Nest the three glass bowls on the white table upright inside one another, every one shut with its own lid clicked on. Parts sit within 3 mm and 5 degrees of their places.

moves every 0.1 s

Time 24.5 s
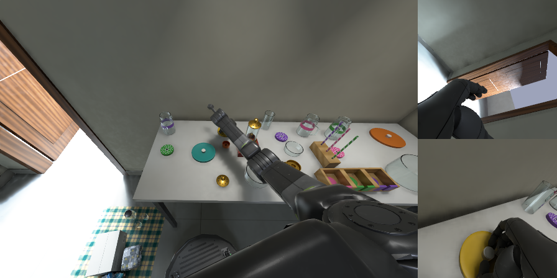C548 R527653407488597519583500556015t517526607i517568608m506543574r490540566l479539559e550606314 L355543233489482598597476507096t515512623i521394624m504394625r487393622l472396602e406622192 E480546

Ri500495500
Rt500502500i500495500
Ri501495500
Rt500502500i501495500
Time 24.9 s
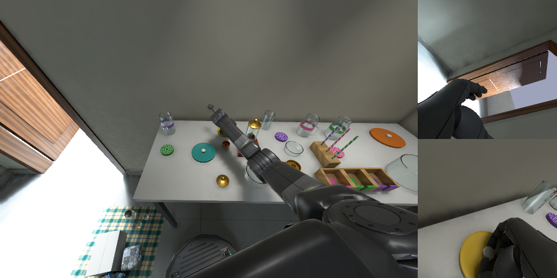C548 R527653407488597519583500556010t518528607i518563608m506543574r490540566l479539559e550606314 L355543233489482598597476507096t515512623i521394624m504394625r487393622l472396602e406622192 E480546

Rt500500499i501498499
Rt500510496i501491495m500500498r500500498l500500498
Rt502518491i503484490m500500497r500500497l501500497
Rt502522489i504481488m500500497
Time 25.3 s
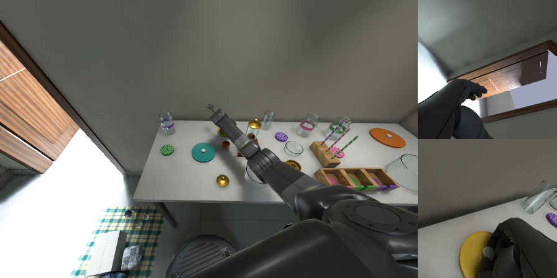C548 R527653407488597519583500556008t518529606i518562608m506543572r490540564l479539557e550606314 L355543233489482598597476507096t515512623i521394624m504394625r487393622l472396602e406622192 E480546

Rm500500497r500500497l501501497
Rt502523487i505478486m500500497r500500497
Rm500500497l500500498
Rm500500497r500500497l500500498
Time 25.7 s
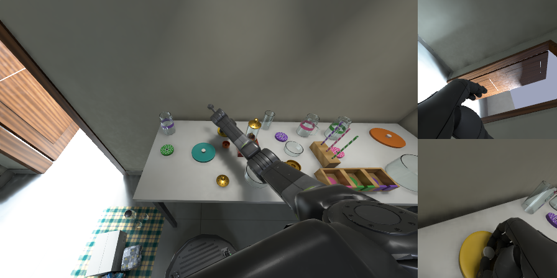C548 R527653407488597519583500556008t518530607i518562608m506543568r490540561l479540555e550606314 L355543233489482598597476507096t515512623i521394624m504394625r487393622l472396602e406622192 E480546

hold
Rm500500497r500501497l500501498
hold
R502500500m500500497r500501498l500501498
hold
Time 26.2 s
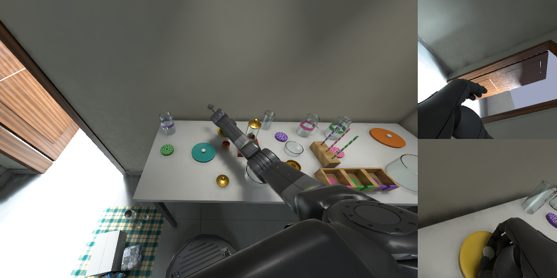C548 R527653407488597519583500556007t518530607i518562608m506544565r490541558l478541552e550606314 L355543233489482598597476507096t515512623i521394624m504394625r487393622l472396602e406622192 E480546

hold
Rm500501499r499501499l500501499
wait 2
R501489500m500501499r500502499
R502477500
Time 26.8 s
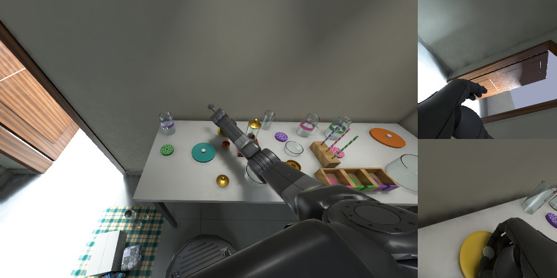C548 R527652407488597519583500556008t519530607i518562608m506545563r490542556l478542551e551606314 L355543233489482598597476507096t515512623i521394624m504394625r487393622l472396602e406622192 E480546

R505462500500498500500
R508454499500497500500
R514449498500497500500
R519448496500496500500
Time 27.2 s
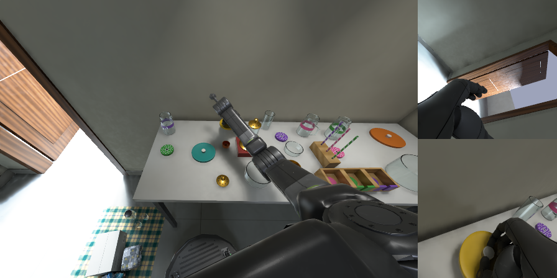C548 R530634406487597519581500558008t519530607i518562608m506545562r490543556l478542551e556604316 L355543233489482598597476507096t515512623i521394624m504394625r487393622l472396602e406622192 E480546

R525451495500496500500e526490505
R529453494500495501500
R532455493499495500500
R533457493499496500500
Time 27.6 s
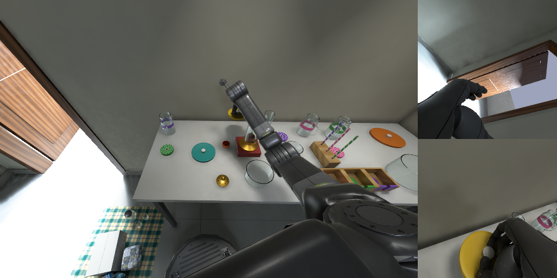C548 R539617404486597518578500563008t519530607i518562608m506545562r490543556l478542551e566600317 L355543233489482598597476507096t515512623i521394624m504394625r487393622l472396602e406622192 E480546

R533459493499496500500
R531461493500496500500
R525469494500497500500
R518478496500498500500
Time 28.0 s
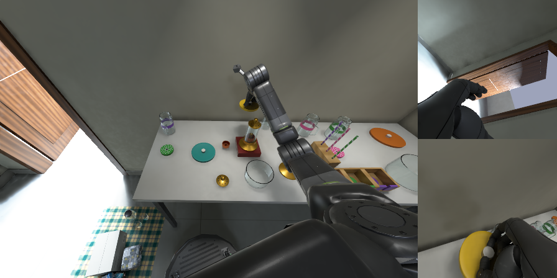C548 R553600401485597517574500567008t519530607i518562608m506545562r490543556l478542551e575595318 L354543233489482598597477507096t515512623i521394624m504394625r487393622l472396602e406622192 E480546

R510489499
R503496500
hold
hold
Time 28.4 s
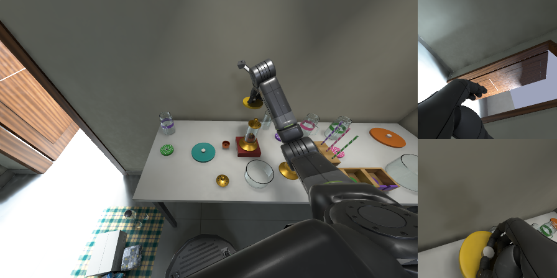C548 R555597400485597517573500568008t519530607i518562608m506545562r490543556l478542551e576594318 L355543233489482598597477507096t515512623i521394624m504394625r487393622l472396602e406622192 E480546

hold
B500500499
B498498491
B494495476
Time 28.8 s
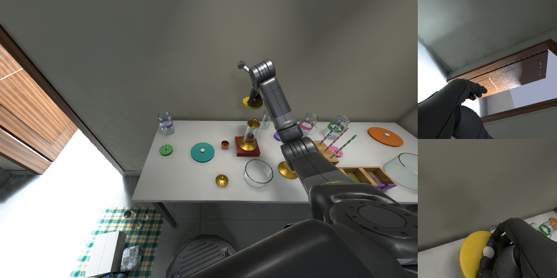C548 R556597400485597517573500568008t519530607i518562608m506545562r490543556l478542551e576594319 L355543233489482598597476507096t515512623i521394624m504394625r487393622l472396602e406622191 E480546

B490492458
B487489443
B484487433
B483486429
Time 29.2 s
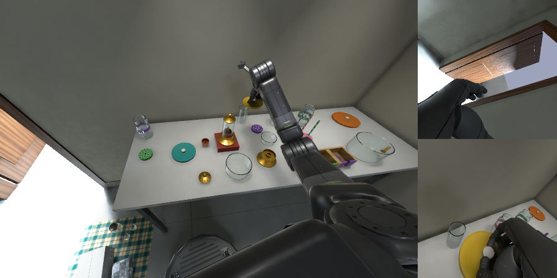C548 R556597400485597517574500568008t519530607i518562608m506545562r490543556l478542551e573594320 L355543233489483598597477507096t515512623i521394624m504394625r487393622l472396602e406622189 E480546

B483487430
B485489437
B487490448
B491493464
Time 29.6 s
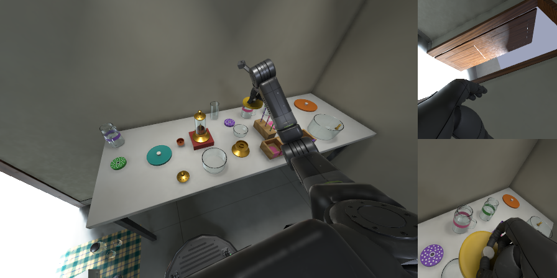C548 R555597400484597517573500568008t519530607i518562608m506545562r490543556l478542551e576594318 L354543233489482598597477507096t515512623i521394624m504394625r487393622l472396602e405622192 E480546

B495496481
hold
hold
hold
